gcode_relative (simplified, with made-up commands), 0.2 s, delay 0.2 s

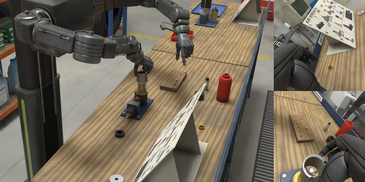R 380 132 161, -20 16 -97, 61 80 1, 28, tips 13 11 105, 13 65 105, 6 38 53, -9 36 47, -19 35 43. L 519 218 223, 7 -16 -98, -67 73 -16, 55, tips 13 7 104, 12 -85 105, 5 -36 62, -8 -34 55, -18 -32 50. Base. Camera 1070 -1225 920, -41 77 -49, 87 48 4

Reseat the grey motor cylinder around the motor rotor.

T1 G91 G1 X0.5 Y0.0 Z5.5 A0.0 B0.0 C0.0 S13.2
T2 G91 G1 X0.0 Y0.0 Z0.0 A0.0 B0.0 C0.0 S54.6
